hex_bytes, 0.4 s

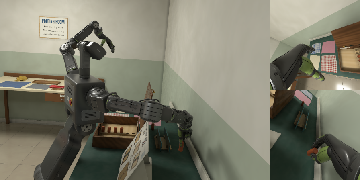R 313 605 1280, 1 100 1, 30 -1 95, 18, tips 15 29 124, 24 61 125, 6 63 125, -10 42 57, -22 42 51. L -224 142 1931, 0 100 0, -88 0 -48, 96, tips 15 12 123, 21 -106 124, 4 -106 125, -13 -107 122, -28 -104 102. Base. Camera 777, 1 23 97, 100 -6 0

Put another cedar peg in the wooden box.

8CC8033998107FE85BF808027ED8087FD80E8048018078027FF80D7F2800800800800800800800800800000800800800800800800800800800800800800800800800800800800
